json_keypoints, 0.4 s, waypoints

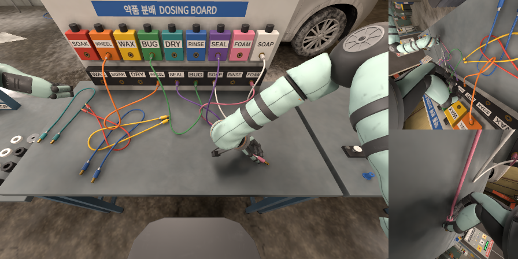R 380 -229 847, -51 -62 -60, 86 -44 -27, 15, tips 13 21 105, 15 48 92, 3 49 105. L 474 349 1075, 80 1 -60, 18 95 27, 0, tips 15 -31 91, 15 -48 92, 5 -37 63. Base. Head 0 45. Camera 156 2 1327, 58 0 -81, 0 -100 0
{"right": {"points": [440.7, -154.1, 918.2, 365.0, -221.0, 851.2, 394.6, -236.2, 841.9], "thumb": [12.7, 21.0, 104.7], "index": [15.4, 47.6, 91.9], "middle": [3.1, 48.6, 105.4]}, "left": {"points": [378.1, 347.8, 1147.0, 476.3, 358.8, 1078.2, 472.6, 339.9, 1072.8], "thumb": [14.9, -31.4, 90.7], "index": [15.3, -47.8, 91.9], "middle": [5.4, -36.8, 62.6]}, "base": [0.0, 0.0, 0.000], "head": [0.000, 0.785]}

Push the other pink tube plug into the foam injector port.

{"right": {"points": [440.7, -154.2, 918.1, 371.2, -224.2, 849.1, 388.3, -233.1, 843.7], "thumb": [18.3, 64.2, 86.0], "index": [15.3, 47.6, 92.1], "middle": [3.4, 48.4, 105.2]}, "left": {"points": [378.2, 347.7, 1147.0, 476.4, 359.0, 1078.2, 472.6, 339.7, 1072.7], "thumb": [14.4, -31.0, 91.0], "index": [15.1, -48.0, 92.0], "middle": [5.3, -36.8, 62.7]}, "base": [0.1, 0.0, 0.000]}
